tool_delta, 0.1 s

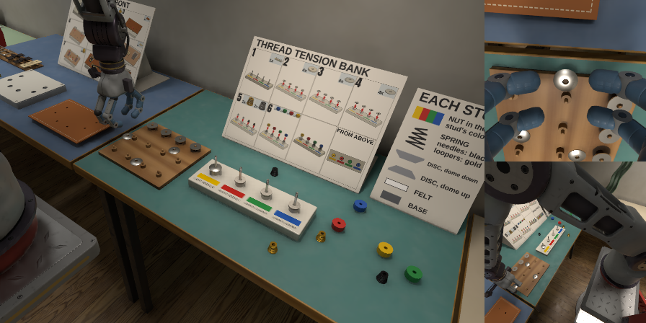R -305 515 813, 0 100 -1, 47 1 88, 39, tips 18 -28 131, 18 27 131, -18 27 130, -18 -27 130. Base. Camera 575, 4 62 79, 100 -6 0

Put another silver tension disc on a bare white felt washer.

R504500515499500499499t500499500i500500500m500500501r500500501
